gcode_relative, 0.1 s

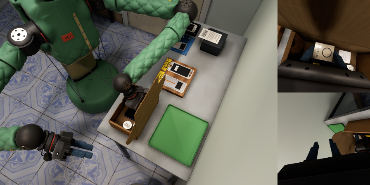R 806 -309 234, 69 56 -46, -69 33 -65, 36. L 762 9 42, 52 18 -83, 34 -94 0, 61. Base. Camera 1064 -232 996, -37 26 -89, 66 75 -6

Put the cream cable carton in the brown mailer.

T2 G91 G1 X-0.1 Y-0.2 Z-5.3 A0.0 B0.0 C0.0 S58.7
